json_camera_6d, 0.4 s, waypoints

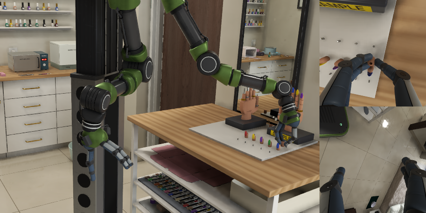R -161 204 1243, 43 90 5, 82 -36 -44, 126, tips 0 -75 146, 12 74 147, -12 74 147. L 555 159 1733, -11 93 35, 62 34 -71, 5, tips 0 11 145, 12 -9 146, -12 -12 147. Base. Camera 637, 4 -96 -27
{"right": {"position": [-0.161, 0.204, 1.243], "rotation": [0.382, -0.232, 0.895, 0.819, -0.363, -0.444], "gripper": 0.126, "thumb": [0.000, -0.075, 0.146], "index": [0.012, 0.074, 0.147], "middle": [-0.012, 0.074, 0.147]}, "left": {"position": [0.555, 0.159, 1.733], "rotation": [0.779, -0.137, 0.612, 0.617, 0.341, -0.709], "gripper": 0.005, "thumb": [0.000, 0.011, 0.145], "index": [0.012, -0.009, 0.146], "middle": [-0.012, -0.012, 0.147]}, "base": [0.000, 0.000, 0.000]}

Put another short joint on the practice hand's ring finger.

{"right": {"position": [-0.161, 0.204, 1.243], "rotation": [0.382, -0.231, 0.895, 0.819, -0.363, -0.444], "gripper": 0.126, "thumb": [0.000, -0.075, 0.146], "index": [0.012, 0.074, 0.147], "middle": [-0.012, 0.074, 0.147]}, "left": {"position": [0.536, 0.100, 1.778], "rotation": [0.766, -0.142, 0.627, 0.630, 0.363, -0.687], "gripper": 0.000, "thumb": [0.000, -0.003, 0.138], "index": [0.012, 0.003, 0.142], "middle": [-0.012, 0.000, 0.142]}, "base": [0.000, 0.000, 0.000]}
